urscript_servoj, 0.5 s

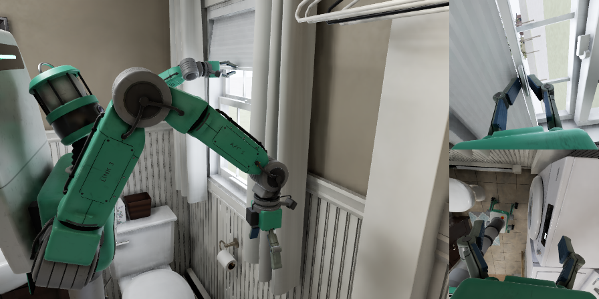R joints 158 2 3 107 -4 -51 4, 469 -278 1254, 0 0 -100, 0 -100 0, 116. L joints 146 53 66 82 -122 -46 -38, 655 484 1687, 98 17 0, 0 0 -100, 16. Torso joints 482. Base. Camera 156 -893 1723, 30 91 -28, 95 -32 1
servoj([2.7604, 0.0403, 0.0528, 1.8743, -0.0700, -0.8879, 0.0780]) # right
rq_move(0) # right
servoj([2.5542, 0.9233, 1.1480, 1.4351, -2.1251, -0.8020, -0.6648]) # left
rq_move(220) # left
set_torso([0.482])
set_base([0.000, 0.000, 0.0000])

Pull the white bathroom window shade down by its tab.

servoj([2.7617, 0.0393, 0.0534, 1.8755, -0.0696, -0.8877, 0.0787]) # right
servoj([2.5747, 0.9464, 1.1473, 1.4739, -2.1227, -0.8178, -0.6634]) # left
rq_move(167) # left
set_base([0.000, 0.000, -0.0001])
